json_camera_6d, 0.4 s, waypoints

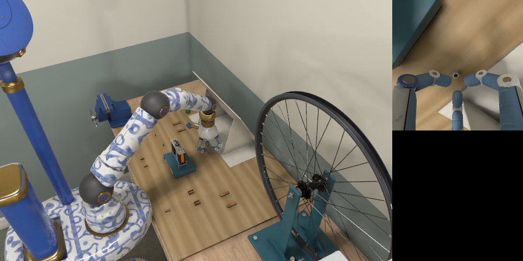R 56 84 1560, 4 76 65, 77 -43 46, 24, tips 0 -20 132, 18 10 132, -17 10 132. Base. Camera 1140, -4 -75 -66
{"arm": {"position": [0.056, 0.084, 1.560], "rotation": [-0.632, -0.487, 0.602, 0.774, -0.435, 0.461], "gripper": 0.024, "thumb": [0.000, -0.020, 0.132], "index": [0.018, 0.010, 0.132], "middle": [-0.017, 0.010, 0.132]}, "base": [0.000, 0.000, 0.000]}

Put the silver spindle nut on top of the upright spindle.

{"arm": {"position": [0.057, 0.115, 1.581], "rotation": [-0.646, -0.481, 0.592, 0.762, -0.446, 0.469], "gripper": 0.025, "thumb": [0.000, -0.020, 0.132], "index": [0.018, 0.010, 0.132], "middle": [-0.018, 0.010, 0.132]}, "base": [0.000, 0.000, 0.000]}
